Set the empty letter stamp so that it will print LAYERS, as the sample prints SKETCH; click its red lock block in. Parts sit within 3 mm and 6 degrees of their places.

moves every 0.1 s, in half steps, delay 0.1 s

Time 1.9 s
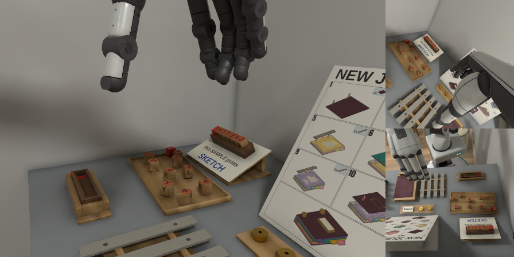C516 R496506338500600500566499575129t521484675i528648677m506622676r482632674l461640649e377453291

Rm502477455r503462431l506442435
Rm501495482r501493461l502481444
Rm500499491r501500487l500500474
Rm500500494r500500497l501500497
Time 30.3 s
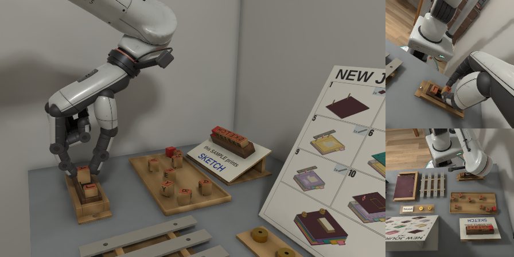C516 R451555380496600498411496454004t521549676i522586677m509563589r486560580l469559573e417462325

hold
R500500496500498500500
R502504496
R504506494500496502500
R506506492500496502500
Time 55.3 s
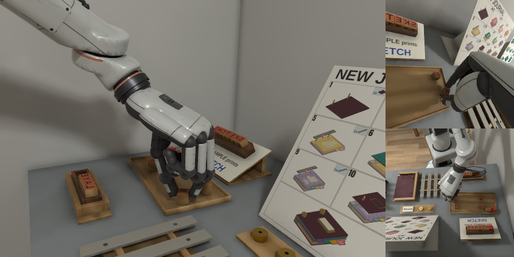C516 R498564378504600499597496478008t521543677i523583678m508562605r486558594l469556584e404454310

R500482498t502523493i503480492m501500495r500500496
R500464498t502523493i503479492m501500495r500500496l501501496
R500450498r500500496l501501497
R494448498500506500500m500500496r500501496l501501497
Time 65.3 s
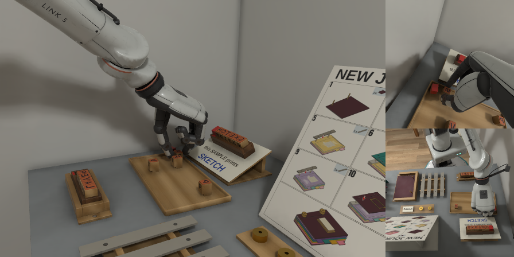C516 R493564431496598521592495539009t522544677i522586678m509562605r486557594l469555585e412460324

Rt500504500i501494500
Rt500501500i500496500
Rt500507498i501491497m500500498r500500499l501500499
R500492498t501516495i502484494m500499495r500500496l501501496
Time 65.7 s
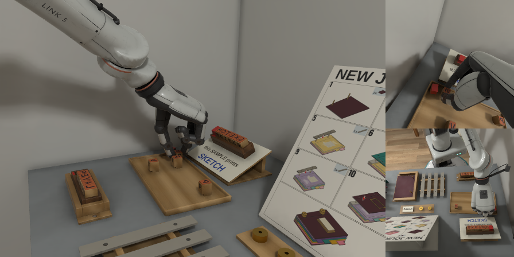C516 R493564431496598521592495539005t522545677i523581679m509562605r486557594l469555585e412460324

R500484498500502500500t502523492i504479491
R498466498m500500495r500500496l501501496
R494456498t502523493i504478492m500500495r500500496l501501496
R480462497r500501496
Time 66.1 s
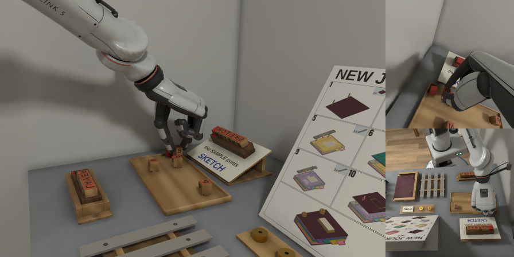C516 R493559431496598521592495538002t522548676i524580678m509562599r486557589l470556580e412459323

R464478496m500500496r500501496l500501497
R456498496i503477491m500500496r500501496l500501497
R458514496
R470534498t503522493m500500496r500501496l500501497
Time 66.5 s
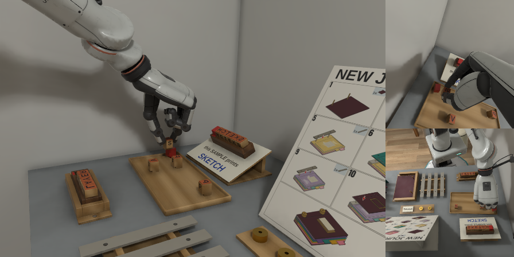C516 R485556431496598521592495538002t521548676i525580679m509562594r486558584l470558575e408457319

R486540499
R496532498t504522493m500501497r500502498l500501498
R500516496
R500504498m500502498r499502499
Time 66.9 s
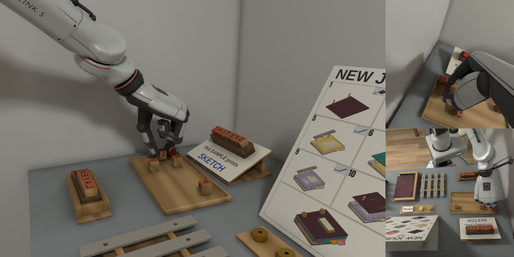C516 R482564431496598521592496538002t521548676i525580679m509562590r486560580l469559573e407458321

R500502498
hold
hold
R500500498t502511497i500488496
R500502498t499500500i500499500
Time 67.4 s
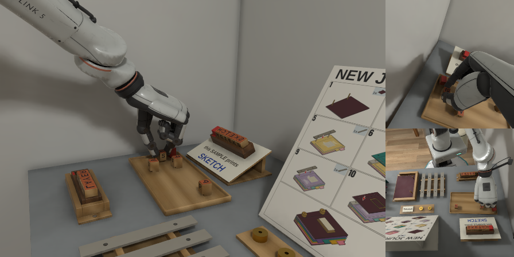C516 R482564431496598521592496538003t522548676i525580679m509564589r486561580l469559573e408458321

Rt500499500i500501500
R500500498t500499500i501502500
Rt500498500i500502500
R500496498t500498500i500502500
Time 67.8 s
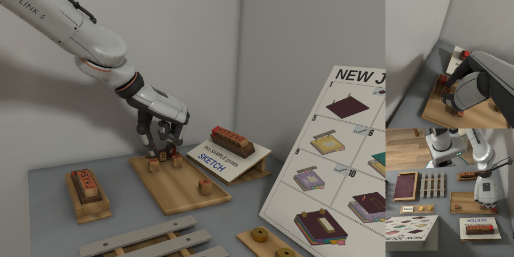C516 R482565431496598521592496538006t521546677i525582679m509564589r486561580l469559573e408458321

Rt500492500i498510499m500498506r500499502l501498503
R500494498t500487500i497515499m500499506r500497509l501497505
R500490498t500484500i497518499m500499511r500499507l501497508
R500482498i498513500m500500507r500499504l500499505
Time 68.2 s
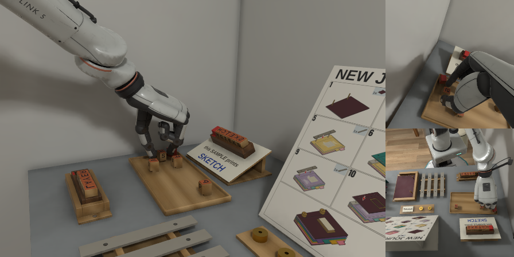C516 R482564431496598521592496538018t521538677i523592678m509562593r486559583l469557575e408458321

R498464498t500496500m500501506r500500503
R498452498500496500500i500502500m500500503r500500503l501500502
R500458496498484500500m500500503r500500503l501500502
R502474498496474500500m500500503r500500503l501500502
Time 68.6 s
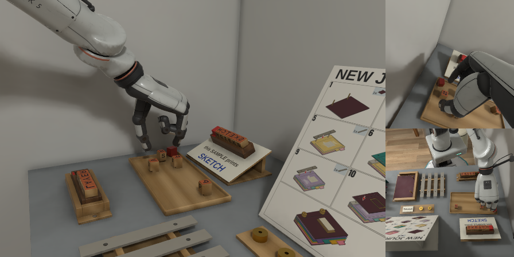C516 R482558431496598521592495539034t521528677i521605678m509563602r486558589l469556581e406457319

R502488498496468498500m500500503l500500503
R500496498496464498500r500499502
R500498498498462498500r500499502
R500498500498462498500l501500500
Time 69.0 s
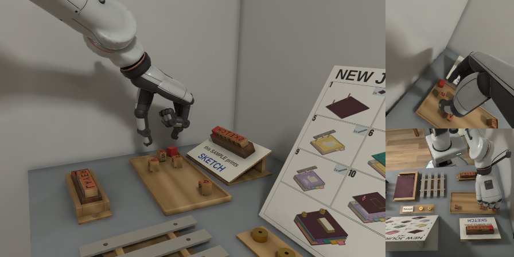C516 R482554431493598516580496559034t521528677i522605678m509562605r486558593l469556584e407457317

R500498498498462498500
R500498498498462498500
R500498498498462496500
R500500498498460496500
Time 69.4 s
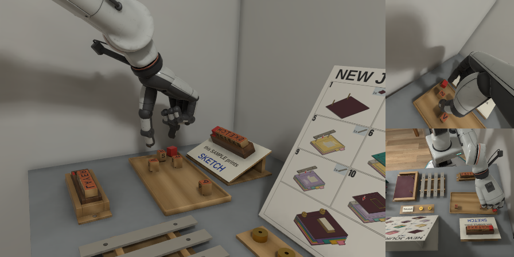C516 R483554431492599511560496580034t521528677i522605678m509562605r486557594l470556584e411458318

R500498498500456496500
R500498500500450496500
R500498500500444496500
R498500498500438494500
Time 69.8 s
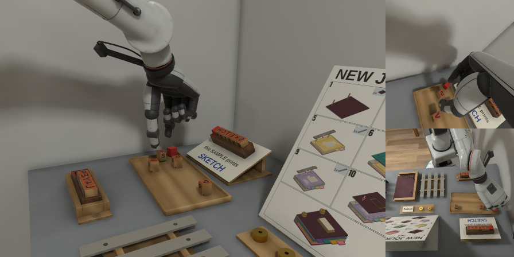C516 R483554431493600507531495595034t521528677i522605678m509562605r486557594l470556584e415460320

R500500496500430492500
R500498496500428492500
R500500496502440496500
R498502494500458498500
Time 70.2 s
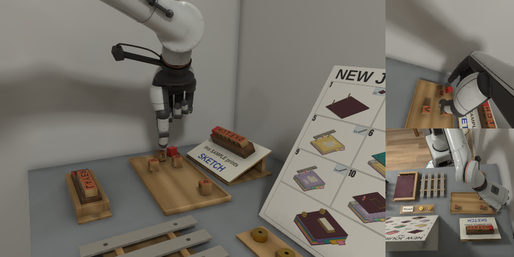C516 R483554431498600504480496598034t521528677i522605678m509562605r486557594l470556584e424465326

R500504494500478500500
R500504496500492502500
R500504498498498502500
hold
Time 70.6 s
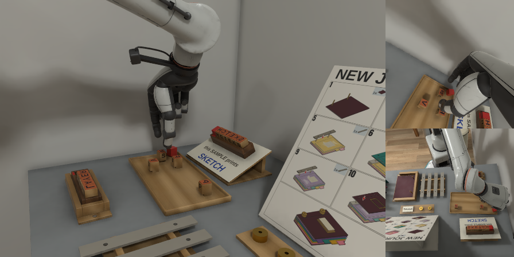C516 R483555430499600505461495592034t521528677i522605678m509562605r486557594l470556584e428468329

R498502498500500500500
hold
hold
R498508500500494500500t500501500
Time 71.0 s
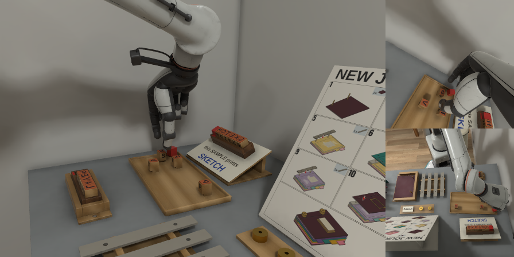C516 R483555430498600504461495592034t521528677i522605678m509562605r486557594l470556584e429469330

R494518502500488500500t500505500i499495500
R492528504500486500500
R494528502500488500500t500505500i500495500
R498524500t500504500i500494500
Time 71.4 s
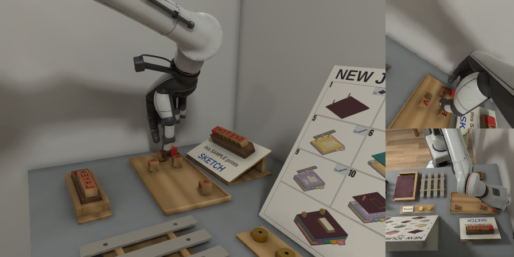C516 R482559431498600504454496589028t521532677i521601678m509562605r486557594l470556584e431471332

R500516498t500504500
R498510498t500504500i500495500
R498506498t500504500i500494500
Rt500504500i500494500
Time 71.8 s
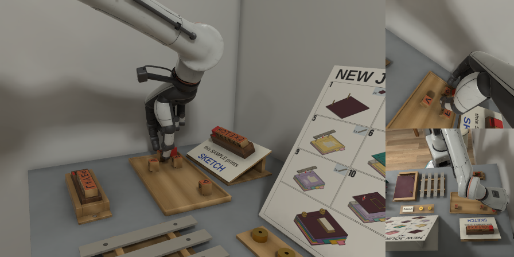C516 R482563431498600504452496588021t521537677i521596678m509562605r486557594l470556584e432472333

R500498498t500504500i500494500
Rt500505500i500494500
Rt500505500i501494500
Rt500505500i501494500
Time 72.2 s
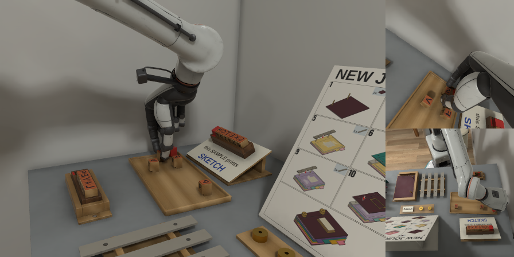C516 R482564431498600504452496588012t521542677i522588678m509562605r486557594l470556584e432472333

Rt500505500i501494500
Rt500504498i500495498
Rt501512496i502487495m500500496r500500496l500500497
R500498498t502521493i503480492l501500496
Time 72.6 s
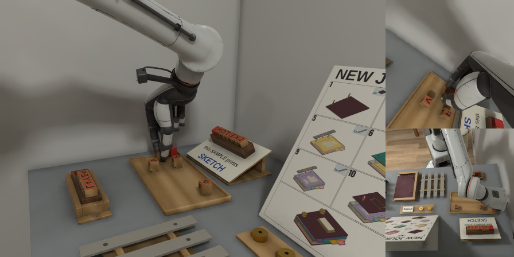C516 R482564431498600504452496588007t521545677i522584679m509562605r486557594l470556584e432472333

R500492498t502523493i504479492m500500495r500500496
R498480498m500500495r500500496l501501496
R498460498r500500496
R498446496500502500500m500500496r500501496l501501497
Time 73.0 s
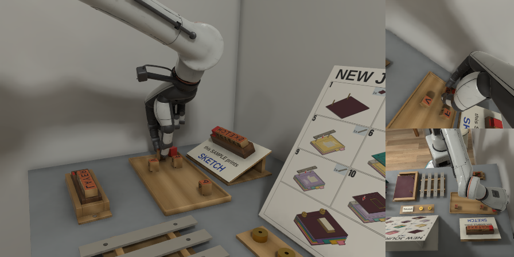C516 R482562431498600504452496588006t521546676i523583678m509563600r486557589l470556580e432472333

R491450490500510500500m500500496r500501496l500501497
R481464483500520500500
R466482470500536498500m500500496r500501496l500501497
R456492456500552498500m500500496l500501497
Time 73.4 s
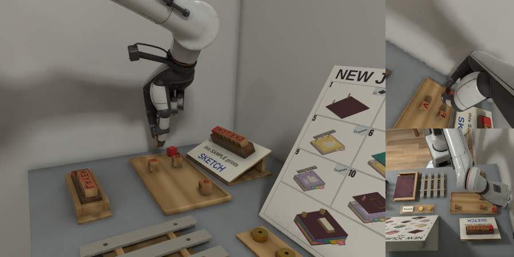C516 R480553430498600504459496591006t521546676i523583678m509563595r486558584l470558576e427467328

R449496451500558500500
R451498453500554500500t503522493m500501497r499502498l500501498
R453500454500552498500
R456500458500550498500
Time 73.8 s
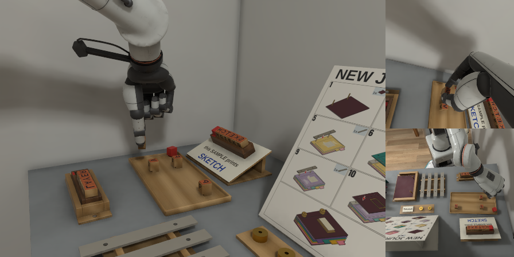C516 R470552420499600504498496600006t521546676i523583678m509563590r486559581l469559573e409456313

R462498464500544498500r500502499
R470498470498536498500
R473498473498532498500
R475500473498530500500
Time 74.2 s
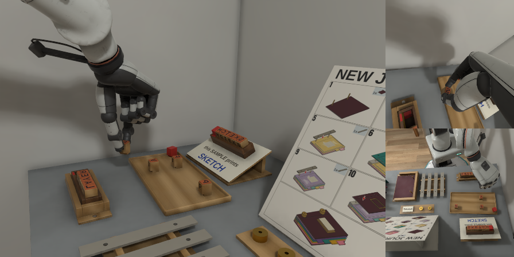C516 R462552413501600505532495595006t522546676i523583678m509564589r486561579l469559572e396452300

R475498473498530500500
R475498475498530498500
R475498475498530498500
R475498475498530500500
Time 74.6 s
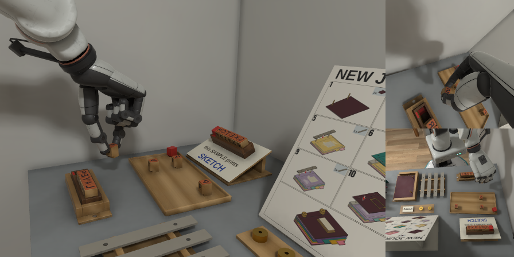C516 R456552407502600504553495585006t522546676i523583678m509564589r486561579l469559572e390452292

R477498475498532500500
R476500473498532498500
R476500473498532498500
R475498473498534500500
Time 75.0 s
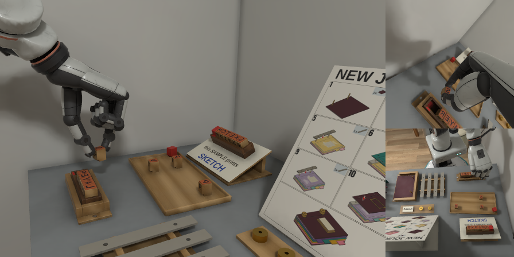C516 R451552402503600504571495570006t522546676i523583678m509564589r486561579l469559572e387453285

R470500470498538500500
R472504471498536500500
R483514483498522500500
R496520494498508500500
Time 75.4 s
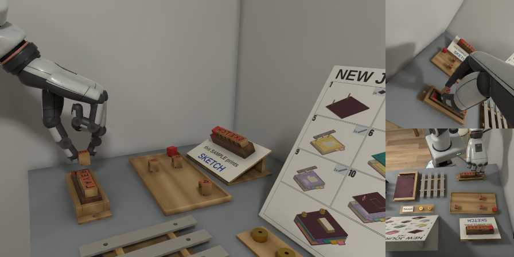C516 R444552396504600503587495549006t522546676i523583678m509564589r486561579l469559572e387453280

R500520498
R500512498
R500504498
Rt504522493
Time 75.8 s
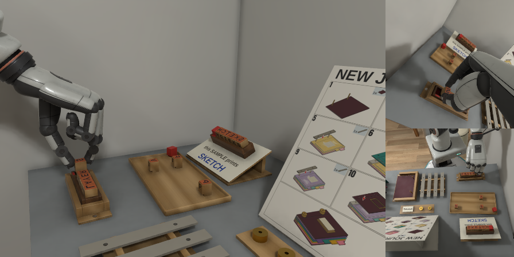C516 R444556395504600502588495546006t522546676i523583678m509564589r486561579l469559572e387453282

hold
hold
R502502500498502502500
R502504500498504504500
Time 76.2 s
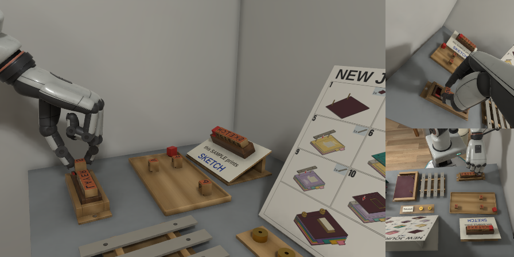C516 R444556395504600502588495546006t523546676i523583678m509564589r486561579l469559572e387453282

R504506500498504504500
R504506498
R502506498
R504506498
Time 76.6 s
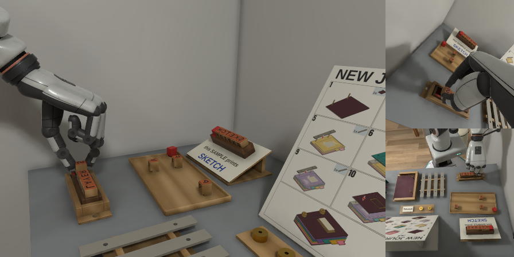C516 R444558395502600501590498544006t523546676i523583678m509564589r486561579l469559572e388453284

R506504498
R506506496
R504508496
R502510496
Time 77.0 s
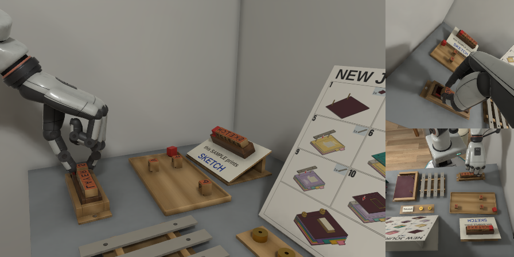C516 R445559394502600501590498544006t522546676i523583678m509564589r486561579l469559572e388452285

R502508496
hold
hold
hold
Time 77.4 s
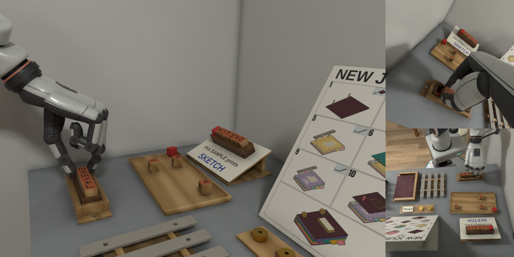C516 R445560394502600501590498544006t523546676i523583678m509564589r486561579l469559572e388452285

R502502498t502513496i501488496
R502504498t500502499i500498499
Rt500499500i500501500
R500502498t500499500i500502500
R500500498t500499500i500502500
R500496500t500498500i500502500
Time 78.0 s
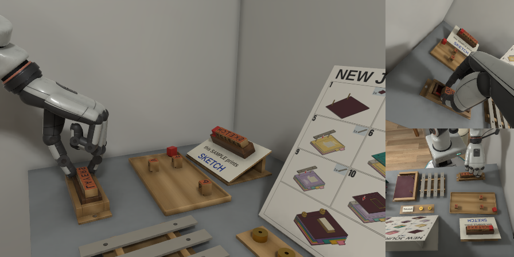C516 R445561394502600501590498544010t522544676i523585678m509564589r486561579l469559572e388452285

R500490500t500493500i499509500m500498504r500498503l501498503
R500482500t500488500i499514500m500497506r500498505l500498504
R502466498t500487500i499516500m500499510r500496506l501497508
R504454502t499492500m499500509r500498508l500499506
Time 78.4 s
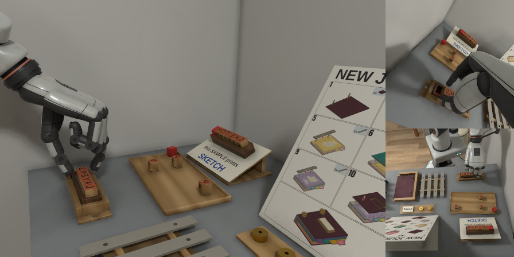C516 R445559394502600501590498544020t522537676i522594678m509562593r486559582l469558574e388453284

R513460511502496502500i499505500m499501509r500500506l501499503
R527474525504494502500r500501505l501500502
R549488547506490502500r500500503l501500502
R566496566508484504500r499500503l500500502
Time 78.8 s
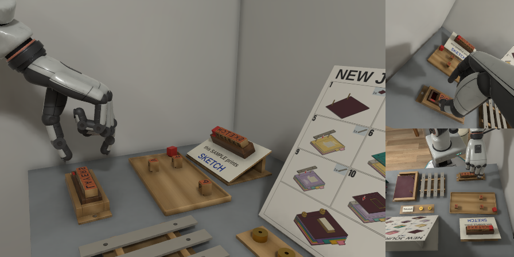C516 R448551397501600503588498547033t521529676i522604678m509562604r486558590l470556580e387453283

R578500578510482505500m500500501r500499502l500500503
R585498583512480505500
R589498585514480505500
R591498585514480505500l501499501
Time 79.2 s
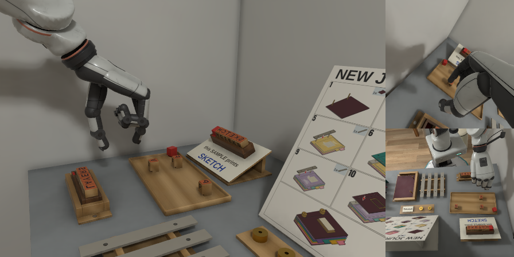C516 R463551414496600508582499558033t521529676i521605678m509562605r486557593l469556584e394452300

R587498583514482503500
R578498578514484503500
R561498561512486503500
R544500542508490502500
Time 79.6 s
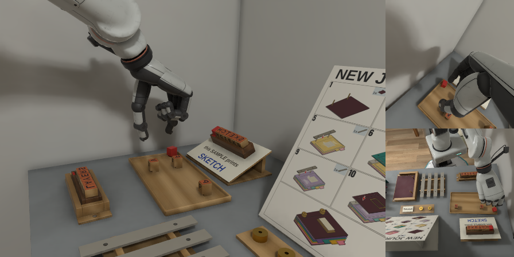C516 R482551432490598514573497569033t521529676i521605678m509562605r486557593l470555585e409457317

R523510521506496500500
R506518508
R500518500504500500500
R498514500
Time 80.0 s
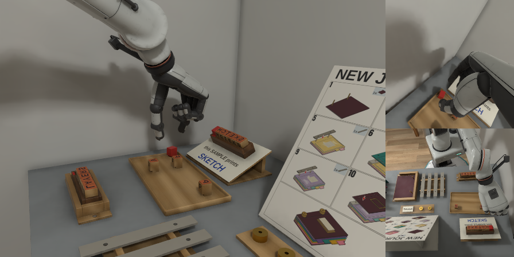C516 R488553438488598516569496572033t521529676i521605678m509562605r486557593l470555585e415460323

hold
hold
hold
hold
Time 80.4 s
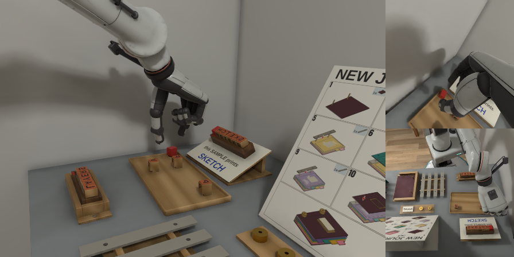C516 R488555439488598518569495572033t521529676i521605678m509562605r486557593l470555585e415461324

R502508502t500502500i500498500
R504520504500502500500t500505500i500496500
R502528504i500496500
R500528502500502500500t500504500i500496500
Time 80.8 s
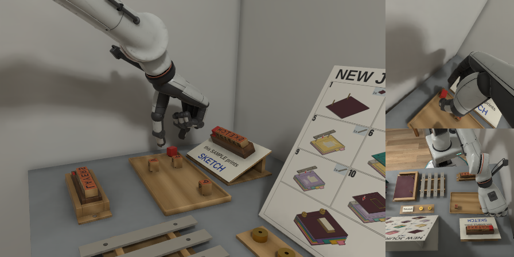C516 R489558440488598518570496572029t521532676i522603678m509562605r486557593l470555585e416461325

R500526502t500503500i500496500
R500520500t500503500i500496500
R500510498t500503500i500495500
Rt500503500i500495500
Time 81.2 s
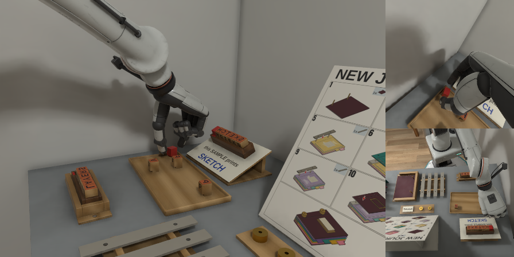C516 R489564440488598517570496571023t522536676i522598678m509562605r486557593l470555585e417463327

R500500498t500503500i499495500
Rt500504500i499495500
Ri500495500
Rt499504500i500494500
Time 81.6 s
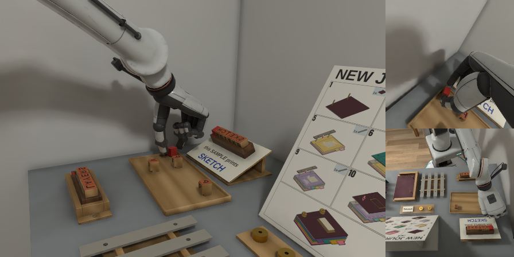C516 R489564440488598518570496571016t522540676i521593678m509562605r486557593l470555585e417463327

Rt499504500i500494500
Rt500504500i500494500
Rt500504500i500494500
Rt500504500i501494500
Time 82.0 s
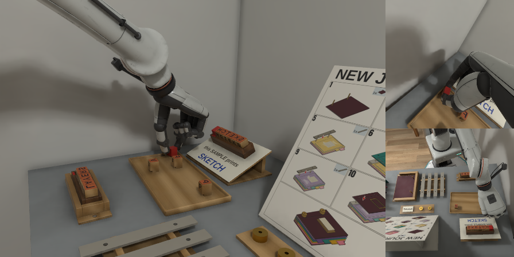C516 R489564440488598518570496571009t521544677i522586679m509562605r486557593l470555585e417463327

R500496498t501508498i502491497m500500499l500500499
R500490498t502523492i504477490m500500496r499501497l500501497
R498480498t504537485i506464483m500500495r500500496l501500496
R498460498t505540483i507462482m500500495r500500496l501501496
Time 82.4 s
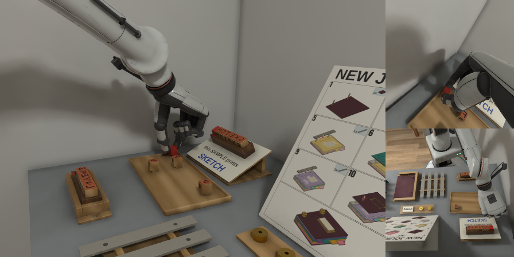C516 R489564440488598518570496571006t521545676i523583678m509562604r486557593l470555583e417463327

R498444496t505540483m500500496r500500496l501501496
R491448488i506461481m500500496r500500496l501501496
R479464479500504500500t506539484m500500496r500501496
R454480460500508500500m500500496r500501496l500501497
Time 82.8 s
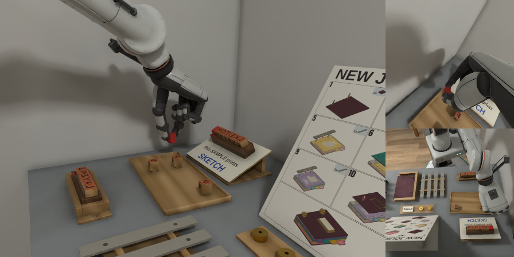C516 R487553439488598518570495571004t520547676i523583678m509562597r486557586l470557578e415460324

R431492442500512500500m500500496r499501496l500501497
R414498425498516500500m500500496r499501496l500501497
R405500417498518500500m500500496l500501497
R401500413498520500500
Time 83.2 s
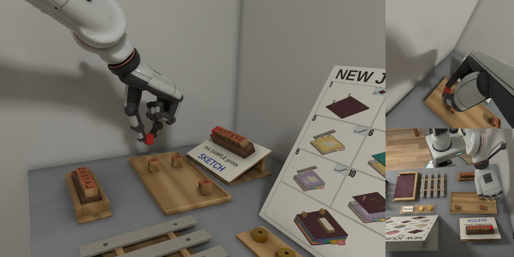C516 R472552426491598520577495563005t520547676i522583678m509563592r486558582l470558574e403454311

R403500413498518502500m500501497r500502498l500501499
R405500415498518502500
R410500421496516502500
R426500438496514502500t507539484r499502499
